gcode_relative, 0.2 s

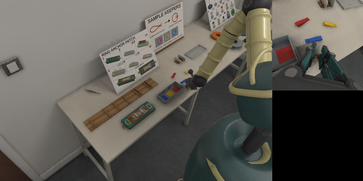R 558 -500 833, 45 -40 -80, -66 -75 0, 19. Camera 69 470 1943, 48 -45 -75, -69 -73 0

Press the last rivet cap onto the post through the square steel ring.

G91 G1 X0.1 Y-0.1 Z-0.5 A0.0 B0.0 C0.0 S0.0
